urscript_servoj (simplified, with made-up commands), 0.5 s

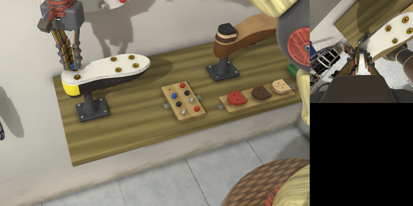R joints -22 33 20 71 0 56 63, 680 261 198, 0 1 -100, -67 -74 -1, 14. Torso joints 245. Camera -60 391 787, 61 -32 -72, -45 -89 1
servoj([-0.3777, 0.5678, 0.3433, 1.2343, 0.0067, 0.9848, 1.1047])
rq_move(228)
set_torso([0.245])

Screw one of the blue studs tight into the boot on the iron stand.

servoj([-0.3785, 0.5696, 0.3465, 1.2305, 0.0010, 0.9818, 2.2508])
rq_move(236)
